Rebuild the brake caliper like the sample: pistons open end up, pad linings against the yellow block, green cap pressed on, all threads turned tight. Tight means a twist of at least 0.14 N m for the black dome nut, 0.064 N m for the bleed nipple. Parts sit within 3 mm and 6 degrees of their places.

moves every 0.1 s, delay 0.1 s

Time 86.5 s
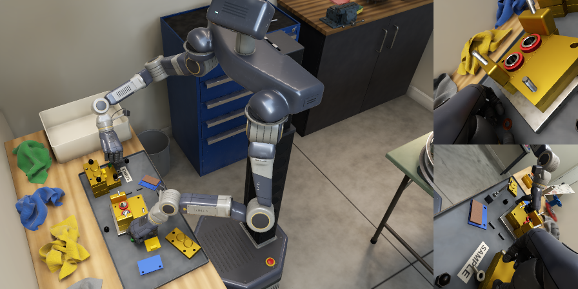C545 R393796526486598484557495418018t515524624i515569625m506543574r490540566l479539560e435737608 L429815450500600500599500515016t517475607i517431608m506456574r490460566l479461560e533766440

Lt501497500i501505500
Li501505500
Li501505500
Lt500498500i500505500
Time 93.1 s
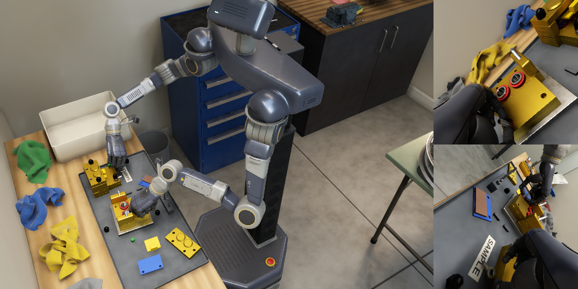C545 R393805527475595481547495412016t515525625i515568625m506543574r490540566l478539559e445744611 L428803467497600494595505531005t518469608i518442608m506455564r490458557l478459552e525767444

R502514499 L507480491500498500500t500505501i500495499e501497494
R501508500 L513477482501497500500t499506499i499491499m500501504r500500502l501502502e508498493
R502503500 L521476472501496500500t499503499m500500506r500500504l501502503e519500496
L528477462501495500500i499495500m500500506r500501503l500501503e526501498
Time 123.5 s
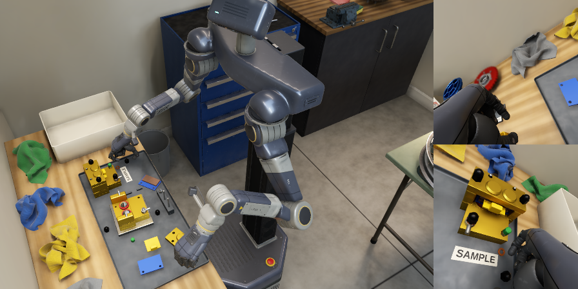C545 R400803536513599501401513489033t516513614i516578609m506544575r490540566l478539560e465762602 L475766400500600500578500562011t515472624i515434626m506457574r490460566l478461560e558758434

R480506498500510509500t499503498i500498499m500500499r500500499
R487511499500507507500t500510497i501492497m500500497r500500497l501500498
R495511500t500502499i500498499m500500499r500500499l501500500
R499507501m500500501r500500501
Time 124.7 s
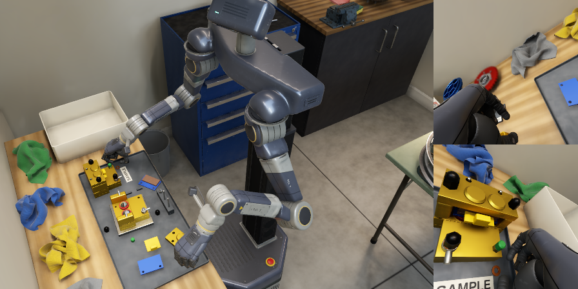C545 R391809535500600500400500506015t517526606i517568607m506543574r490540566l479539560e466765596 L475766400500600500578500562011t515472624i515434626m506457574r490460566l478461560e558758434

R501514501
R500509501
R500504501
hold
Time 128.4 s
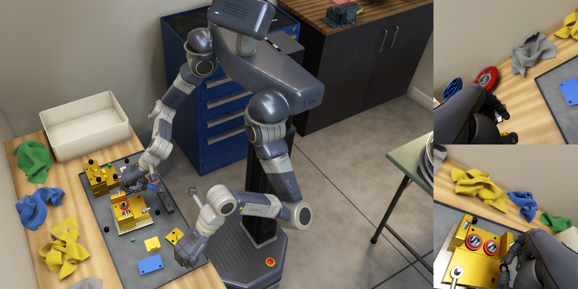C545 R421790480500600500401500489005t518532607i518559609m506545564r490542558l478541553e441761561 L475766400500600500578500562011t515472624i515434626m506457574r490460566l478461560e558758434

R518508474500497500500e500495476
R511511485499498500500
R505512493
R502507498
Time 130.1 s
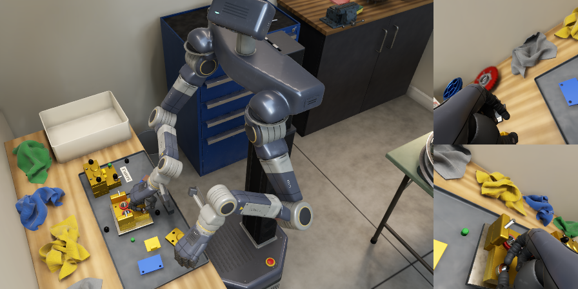C545 R427800469497600501401498485005t518532607i518559609m506545564r490542558l478541553e443760550 L475766400500600500578500562011t515472624i515434626m506457574r490460566l478461560e559758434

R500500502
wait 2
Rt499502499i500497499
Rt499500500i500499500
Rt500498500i500502500
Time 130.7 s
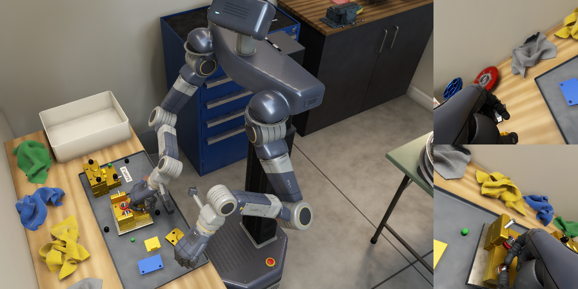C545 R427800470497600501401498485005t518532607i518559609m506545564r490542558l478541553e443760550 L475766400500600500578500562011t515472624i515434626m506457574r490460566l478461560e559758434

Rt500497500i500503500
Rt500495500i499506499m500500501
Rt500494500i499508499m500499505r500499504l500500502
Rt500496499m500500506l500500503
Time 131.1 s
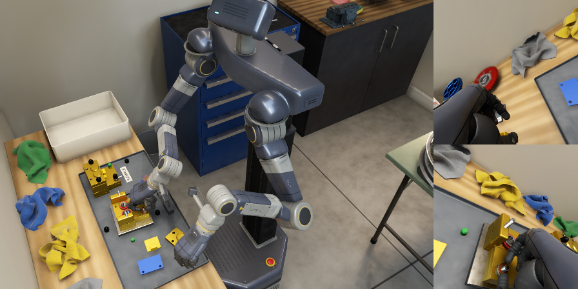C545 R427801470497600501401498486011t518528607i518563608m506544565r490542558l478541553e443760550 L475766400500600500578500562011t515472624i515434626m506457574r490460566l478461560e558758434

Rm500500506l501498505
Rm500500505r500500502
Rr500500502l500500502
R500496501m500500503r500500502l500500502
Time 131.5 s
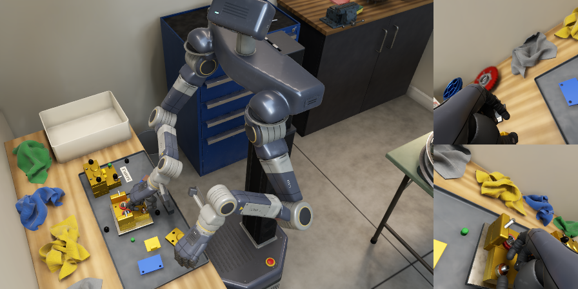C545 R427801470497600501401498486016t518525606i517568608m506544572r490541562l479539558e443760550 L475766400500600500578500562011t515472624i515434626m506457574r490460566l478461560e559758434

R500491502r500500502
R499488506500498500500m500500501r500500502
R496488512500496500500r500500502
R494489516500495500500e496501518
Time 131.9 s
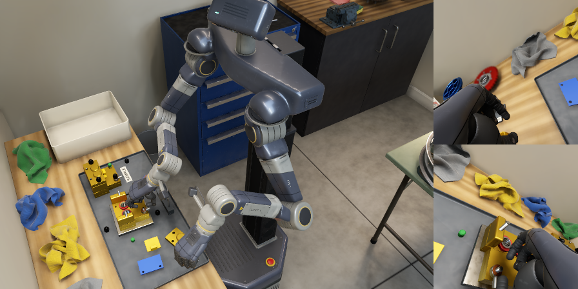C545 R427797471497600501401498483016t518525606i517568608m506544574r490541565l478540559e442760551 L475766400500600500578500562011t515472624i515434626m506457574r490460566l478461560e559758434

R494490517499494500500e497501520
R496493513500495500500
R499497507
R500500502500500500500
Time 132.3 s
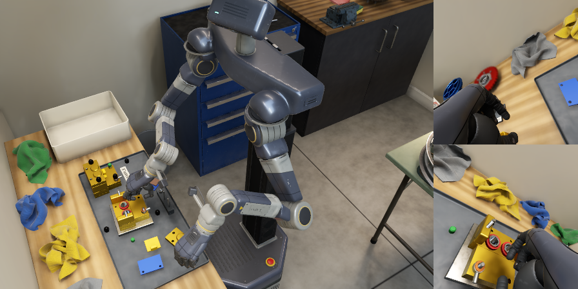C545 R425793477497600501403498476016t518525606i517568608m506544574r490541566l478540559e441761559 L475766401500600500578500562011t515472624i515434626m506457574r490460566l478461560e559758434

hold
hold
Rt500500502i500501502m500500501
Rt500495509i500509511m499501512
Rt501481517i501523517m498512533
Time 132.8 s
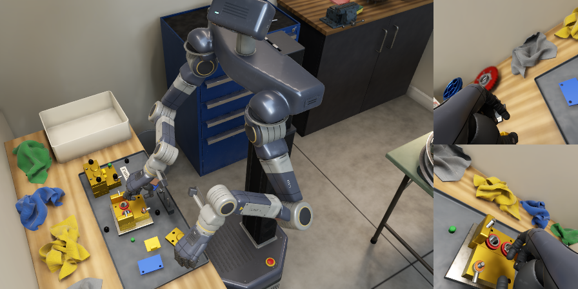C545 R425794477497600501403498476016t518525606i517568608m506544574r490541566l478540559e442761559 L475766400500600500578500562011t515472624i515434626m506457574r490460566l478461560e559758434

Rt498469516i504532514m499541547
Rt498469508i504525506m501554539
Ri506512500m502550518
Rt499491498i504505499m502529503
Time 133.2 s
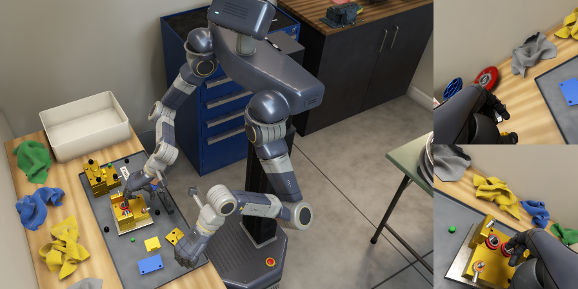C545 R424794477497600501403498477077t517497625i520601626m505577623r490541566l478540559e442761559 L475766400500600500578500562011t515472624i515434626m506457574r490460566l478461560e559758434

Rm500513499
hold
hold
hold
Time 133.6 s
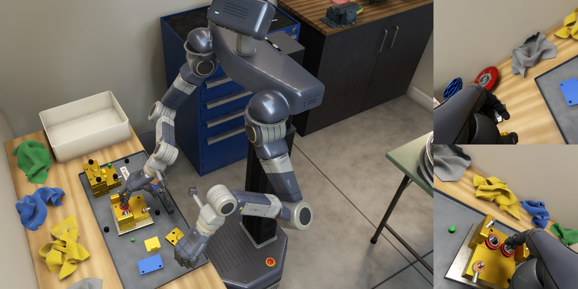C545 R424794477497600501403498477096t516488623i524604625m506606625r490541566l478540559e442761559 L475766400500600500578500562011t515472624i515434626m506457574r490460566l478461560e559758434

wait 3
R500491501500499500500t499508502i500497501m500497500
R498483500500496500500t499516502i500488501m500488500
R493478496501487500500t500516501
R488478492502477501500t500511500i500491499m500488500
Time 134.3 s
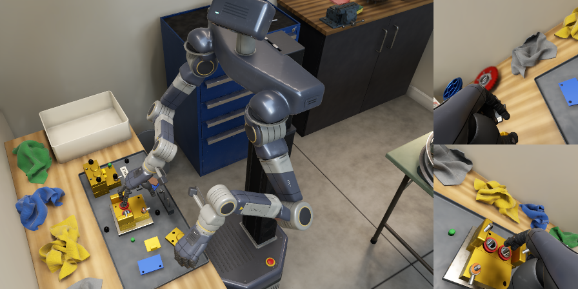C545 R424789476498600501404498471085t515498625i524596627m506599625r490541566l478540559e440760559 L475766400500600500578500562011t515472624i515434626m506457574r490460566l478461560e559758434

R485485489503470501500t500508499i500492499m500488500e479484511
R483493488503466502500t500512500i500490500m500488500e479482514
R482497488503465502500t500514500i500488500m500488500
R482498488502465502500t500512500i500488500m500488500
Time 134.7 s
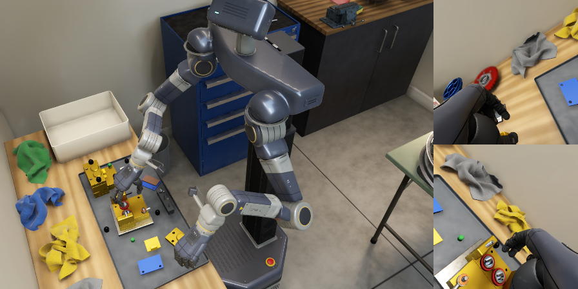C545 R416783471494600504428499431059t515511625i524585626m506585625r490541566l478540559e432753563 L475766400500600500578500562011t515472624i515434626m506457574r490460566l478461560e559758434

R482499488502464503500t500509500i500489500m500488500
R482500488501464503500t500504500
R482500488501465503500t500507499i500496499m500497499r500500499
R482500488500465503500t500501500i500496500m501497500r500499500
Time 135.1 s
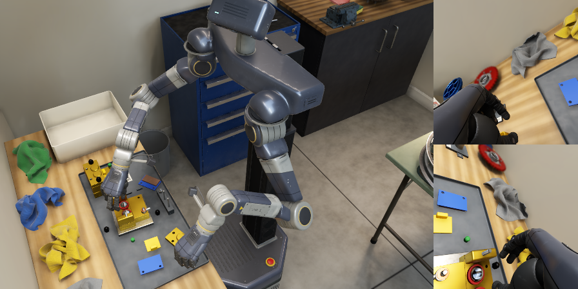C545 R408783465488599503475500403036t515522625i524572626m506572625r490541566l478540559e424745566 L475766400500600500578500562011t515472624i515434626m506457574r490460566l478461560e559758434

R482500488500464503500t500503499i500497499m500497499
R481501488499464504500t501514497i499491499m500491498r500500498l501500498
R482509488498465504500t500503500i500499500m500499500r500501500l501500500
R484521489499468503500t501513497i499494499m500495499r500501499l501500499
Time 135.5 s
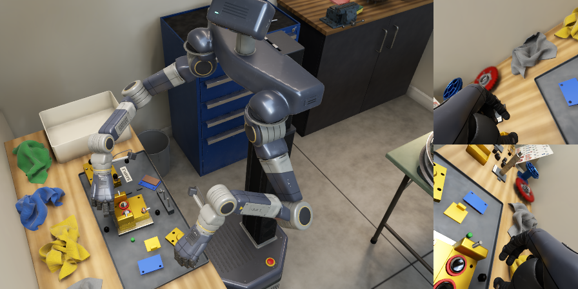C545 R399784459483598495528500404021t515530623i523566625m506566624r490540565l479540558e419737561 L475766400500600500578500562011t515472624i515434626m506457574r490460566l478461560e559758434

R489533493499476502500t499493502i501503501m500503502r500500502l500500501
R493539496498485502500r500500501
R497533499499492502500m500503501
R500522501e504502490
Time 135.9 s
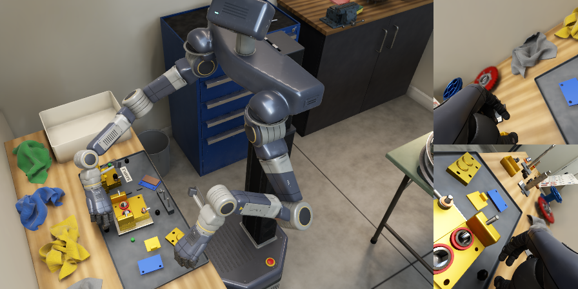C545 R394799455484598488557500418026t515527624i524568625m506568625r490540566l479540559e421737549 L475766400500600500578500562011t515472624i515434626m506457574r490460566l478461560e559758434

R500510502
hold
hold
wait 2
R500505502500499500500
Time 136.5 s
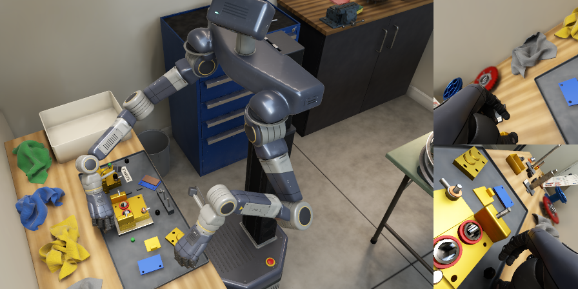C545 R394803455483598488558500418028t514525625i524568625m506568625r490540566l479540559e423738546 L475766400500600500578500562011t515472624i515434626m506457574r490460566l478461560e559758434

R500510503
R501512503
R500513502
R500511501500499500500
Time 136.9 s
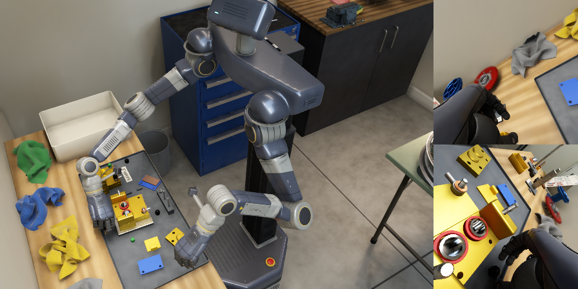C545 R394807456483598488559500419028t514525625i524568625m506568625r490540566l479540559e424739545 L475766400500600500578500562011t515472624i515434626m506457574r490460566l478461560e559758434

R501506501
R501502502
hold
hold
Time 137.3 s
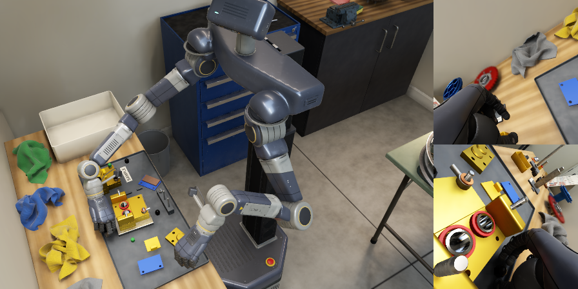C545 R394810456483598488559500419028t514525625i524568625m506568625r490540566l479540559e425740543 L475766400500600500578500562011t515472624i515434626m506457574r490460566l478461560e559758434

Rt501506500i500496500m500496500
Rt501507500i500495500m500495500
Ri500495500m500495500
Rt500505500i500494500m500495500
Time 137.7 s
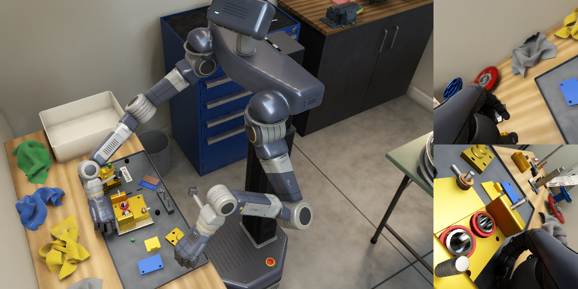C545 R394810456483598488559500419020t515530625i524565626m506565625r490540566l479540559e425740543 L475766400500600500578500562011t515472624i515434626m506457574r490460566l478461560e559758434

Rt500505500i500494500m500495500
Rt500505500i500494500m500495500
Rt500502499i500498499m500499499
R500501502t501509497i499496498m500497498r500500499
